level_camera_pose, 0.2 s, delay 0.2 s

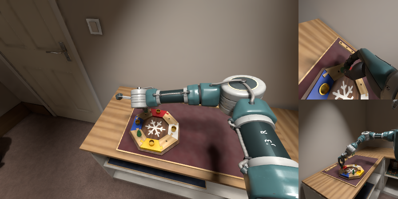R -23 502 452, 4 100 9, 21 -9 97, 7, tips 15 33 124, 23 52 125, 7 57 126, -10 43 56, -22 42 51. Base. Camera 612, 0 70 72, 100 0 0
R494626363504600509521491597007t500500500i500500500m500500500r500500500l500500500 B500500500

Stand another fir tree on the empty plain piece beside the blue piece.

R494627363504600509521491597000t499510497i500499500m499491495
